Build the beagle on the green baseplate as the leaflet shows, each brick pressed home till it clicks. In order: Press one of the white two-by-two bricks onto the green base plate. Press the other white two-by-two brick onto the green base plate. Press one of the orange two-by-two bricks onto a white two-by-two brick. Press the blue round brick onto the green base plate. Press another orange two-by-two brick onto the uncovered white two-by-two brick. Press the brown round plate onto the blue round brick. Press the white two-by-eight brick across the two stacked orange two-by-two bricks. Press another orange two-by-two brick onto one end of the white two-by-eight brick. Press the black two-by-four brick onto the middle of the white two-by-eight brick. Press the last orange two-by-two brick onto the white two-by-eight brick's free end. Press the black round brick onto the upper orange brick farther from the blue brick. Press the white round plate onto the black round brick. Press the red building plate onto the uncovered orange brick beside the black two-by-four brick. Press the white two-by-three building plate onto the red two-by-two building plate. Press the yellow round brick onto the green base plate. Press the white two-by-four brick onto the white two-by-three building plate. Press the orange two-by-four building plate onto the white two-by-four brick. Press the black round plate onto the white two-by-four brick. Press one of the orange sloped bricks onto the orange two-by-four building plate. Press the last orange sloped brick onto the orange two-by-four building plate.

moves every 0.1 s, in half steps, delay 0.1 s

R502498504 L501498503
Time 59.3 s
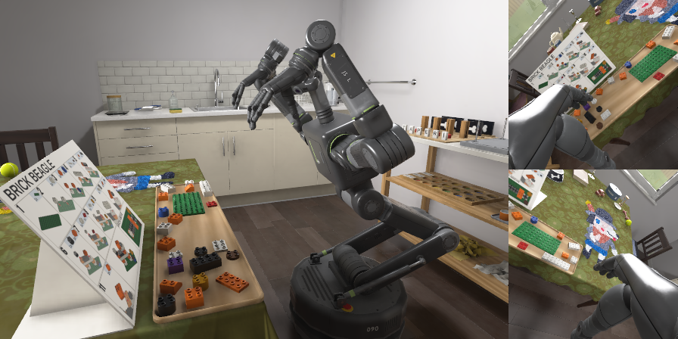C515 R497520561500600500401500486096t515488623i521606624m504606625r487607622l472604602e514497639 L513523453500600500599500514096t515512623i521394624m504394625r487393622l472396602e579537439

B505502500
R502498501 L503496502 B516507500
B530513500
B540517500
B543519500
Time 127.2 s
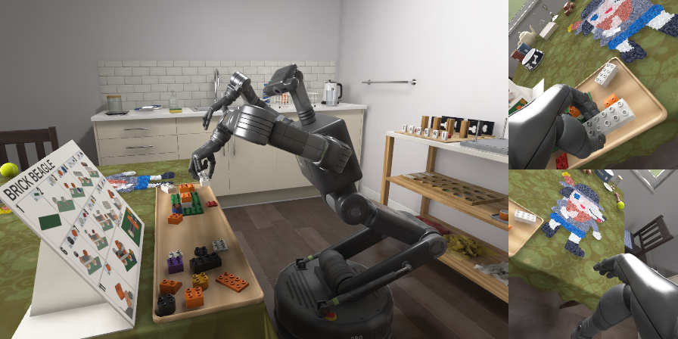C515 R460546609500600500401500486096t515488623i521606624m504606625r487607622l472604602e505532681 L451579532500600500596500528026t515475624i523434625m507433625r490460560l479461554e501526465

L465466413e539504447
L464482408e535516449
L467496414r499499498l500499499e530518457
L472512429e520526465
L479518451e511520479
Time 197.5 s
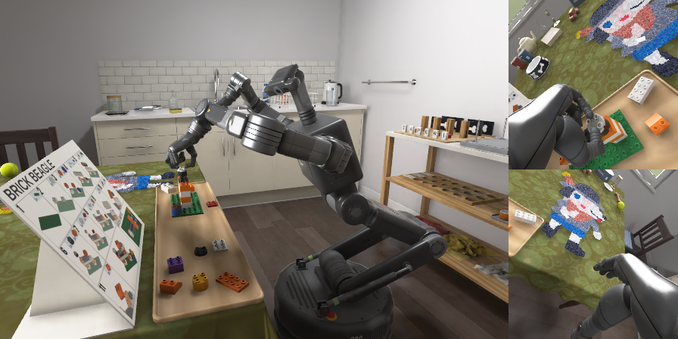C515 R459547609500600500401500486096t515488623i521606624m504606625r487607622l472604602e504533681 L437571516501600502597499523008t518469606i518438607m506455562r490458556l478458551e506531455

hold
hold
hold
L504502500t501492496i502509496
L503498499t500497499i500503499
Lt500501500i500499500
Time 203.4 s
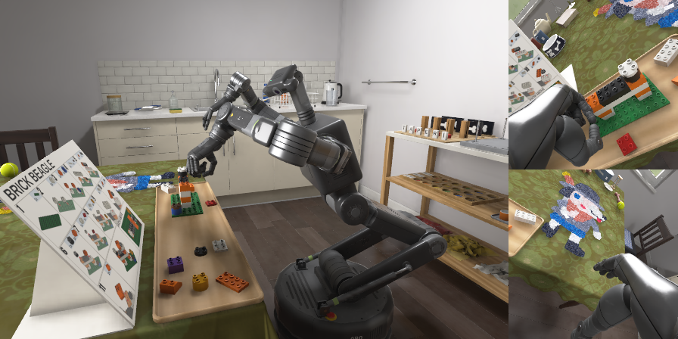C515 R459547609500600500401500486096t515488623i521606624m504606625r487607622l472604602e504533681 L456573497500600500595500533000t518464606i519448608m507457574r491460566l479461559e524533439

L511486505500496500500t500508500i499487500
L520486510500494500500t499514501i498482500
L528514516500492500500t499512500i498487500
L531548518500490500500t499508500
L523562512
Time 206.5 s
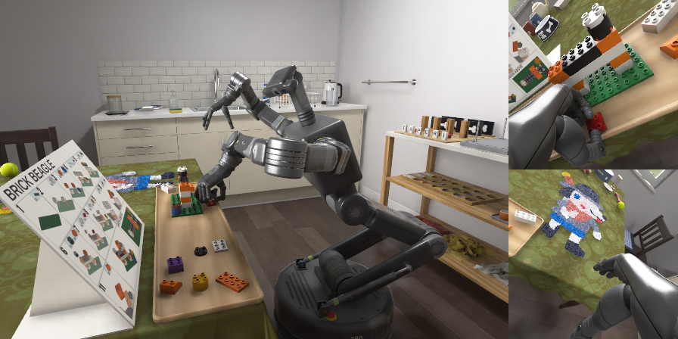C515 R459547609500600500401500486096t515488623i521606624m504606625r487607622l472604602e504533681 L462596501500600500592500540009t517472606i518438608m507457575r491460566l479461559e519542439

Lt500498500i500501500
Lt501497498i501504498m500500499r500500499
Lt501493496i502507495m500500497r500500497l500500497
Lt501491495i502510494
L503486499m500500497r500500497l501500497
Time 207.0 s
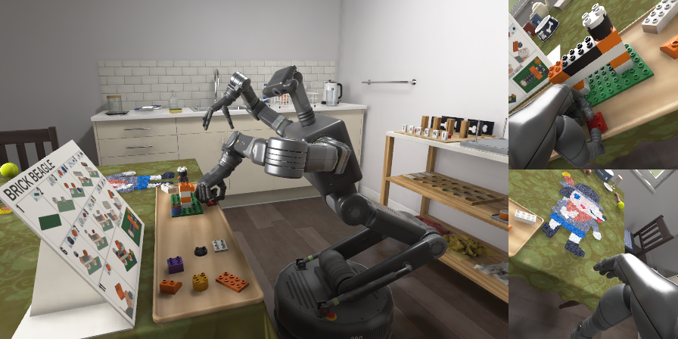C515 R459547609500600500401500486096t515488623i521606624m504606625r487607622l472604602e504533681 L462596501500600500592500540008t518470607i518438608m507457573r491460564l479460558e519542439

L503466499t501490495i502512494m500500497r499500497l501499498e506480502
L498442499502502501500m500500497l501499498e511470502
L494420498m500500497r500500497l500500498
L484416492500504500500t500490495m500500497l500500498
L468412487499506502500m500500497r500499497l500500498
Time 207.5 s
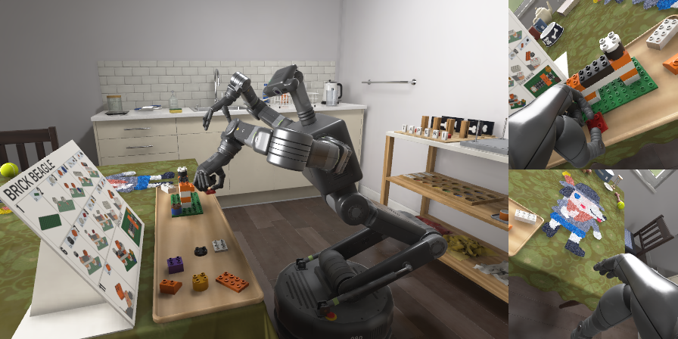C515 R460547609500600500401500486096t515488623i521606624m504606625r487607622l472604602e504533681 L461583500500600501592500539007t518470607i518439608m507457568r490460560l479460554e521537439

L454428480500510500500
L438448474500512500500m500500497r500499498l500499498e496488507
L435474472500512500500
L444498476499510502500m500499498r500499498
L463516483499508502500
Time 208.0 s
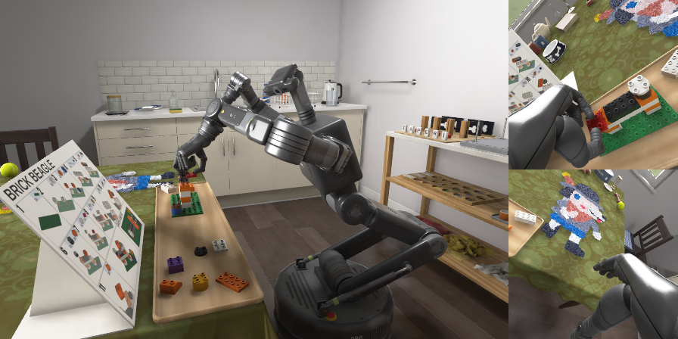C515 R459547609500600500401500486096t515488623i521606624m504606625r487607622l472604602e504532681 L447570494500600500595500530007t518470607i518439608m507456564r490459557l478459552e521533441

L484522492
L499514497m500499499r499499499
L503506499
hold
hold
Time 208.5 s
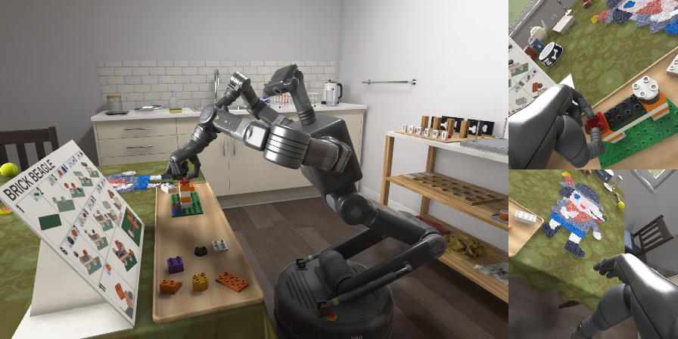C515 R460547609500600500401500486096t515488623i521606624m504606625r487607622l472604602e504533681 L443574493500600500596500527008t518470607i518439608m507455563r490458556l478459551e520535440

hold
L503498499503506499500
L501496498503510499500
L501498498503508499500
L500500500500504500500
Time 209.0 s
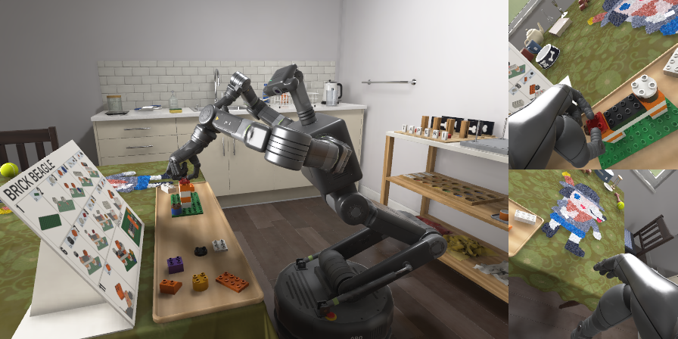C515 R459547609500600500401500486096t515488623i521606624m504606625r487607622l472604602e504533681 L443574493500600501597500523008t518470607i518439608m507455563r490458556l478459551e521536440

L500502500
L500502500
L501502498
L505500496
L507502497
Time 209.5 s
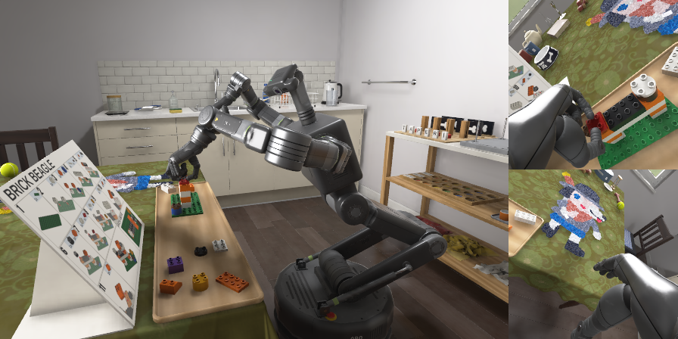C515 R459547609500600500401500486096t515488623i521606624m504606625r487607622l472604602e504533681 L443574493500600501598500522008t518470607i518439608m507455563r490458556l478459551e521537440

L506502502
L502500504t499491495i502511494r500499500l500499500
L500502504i502512494
L501504503
L500508500t500490495
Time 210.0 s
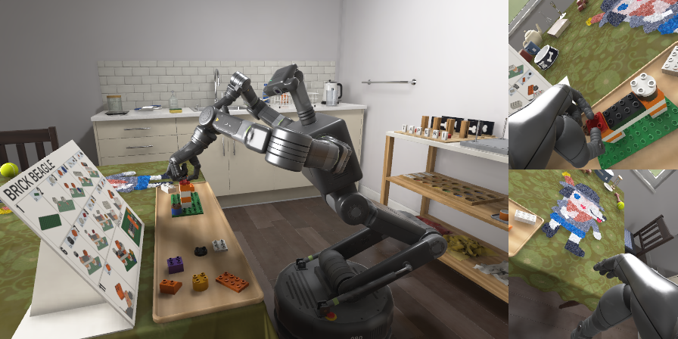C515 R460547609500600500401500486096t515488623i521606624m504606625r487607622l472604602e504533681 L443575493500600501598500522008t518470607i518439608m507455563r490457556l478458551e521537439

hold
hold
hold
L501514498
L501520498
L503524499
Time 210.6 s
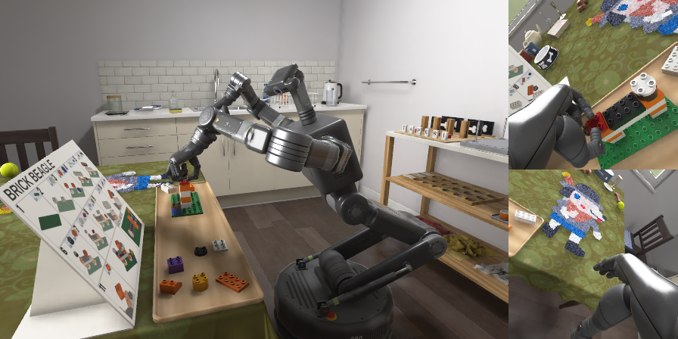C515 R460547609500600500401500486096t515488623i521606624m504606625r487607622l472604602e504533681 L443575493500600501598500522008t518470607i518439608m507455563r490457556l478458551e521537439

L503526499
L501528498
L500524500
L500516500
L501506498e498494503
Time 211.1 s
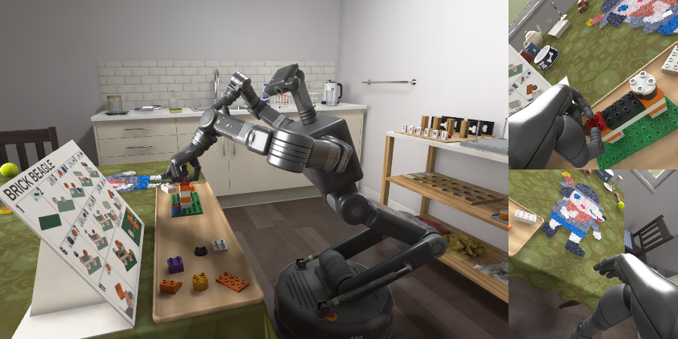C515 R460547609500600500401500486096t515488623i521606624m504606625r487607622l472604602e504533681 L443576493499600501598501522008t518470606i518438607m507455563r490457556l478458551e521538439

L503504499
hold
hold
hold
L503502499t501492496i502509496
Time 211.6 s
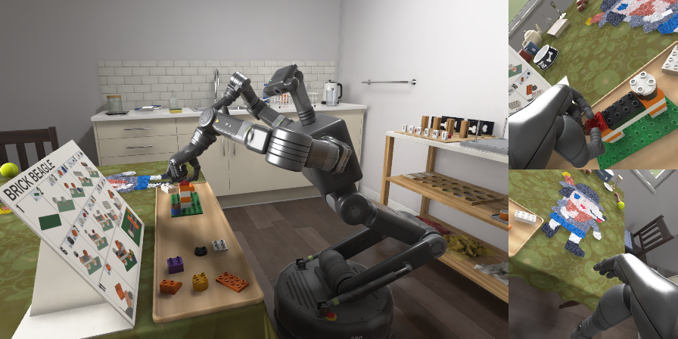C515 R459547609500600500401500486096t515488623i521606624m504606625r487607622l472604602e504533681 L443576493500600501598500522008t518470607i518438608m507455563r490457556l478458551e521537439

L503498499t500497499i500503499
Lt500501500i500499500
L503494499t500502500
L507476493t500503500i500498500
L513458480t500503500i500497500
L530458450500498500500t499505500i499493500m500501503r500501502l500501501
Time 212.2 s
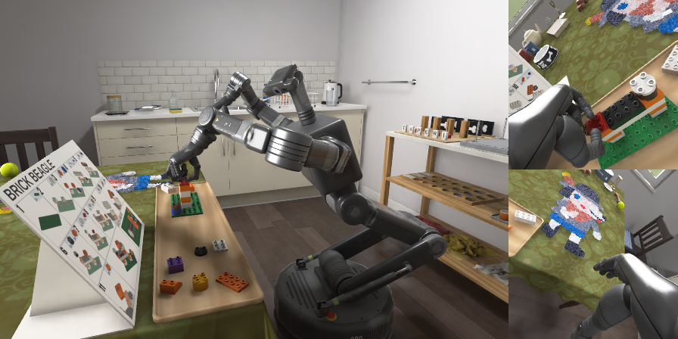C515 R459547609500600500401500486096t515488623i521606624m504606625r487607622l472604602e504533681 L443574492500600501598499522011t518472607i518437608m507455563r490457556l478458551e521536439

L545472422t499506501i499492500m500501506r500500504l501502505
R501500498 L552486408500498500500t499504500r500501504l500502503e578522457
L554494402500498500500m500500506r500503504l501502505e583524461
L553502403500498500500m500500506r500502504l500500503
L555506404500498500500r500501505
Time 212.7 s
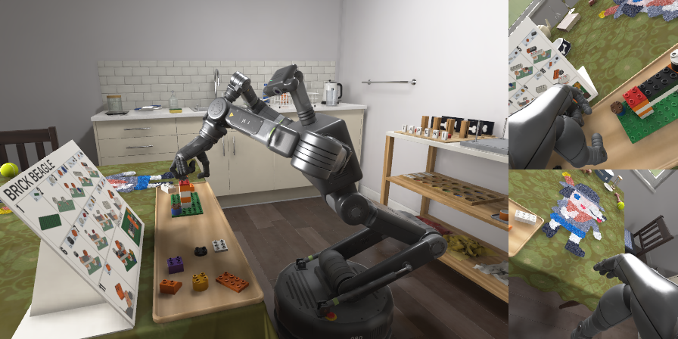C515 R459547609500600500401500486096t515488623i521606624m504606625r487607622l472604602e504533681 L454568472500600501597500524021t517478607i517429608m507456569r490459560l478460555e538540430

L555514404498498499500r500500504l501500502
L553518403r500500502l501501502
L552528408500498500500r500500501
L549538413500496500500m500501501
L545554419
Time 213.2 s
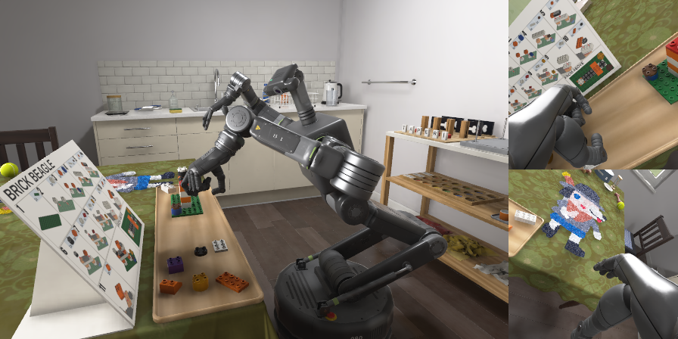C515 R459547609500600500401500486096t515488623i521606624m504606625r487607622l472604602e504533681 L468572447500600501597500525021t517478607i517428608m507456574r490460566l479461559e561551424

L540566431
L528572454
L517568473e533520505
L509554489e518514502
L504536498e509508501
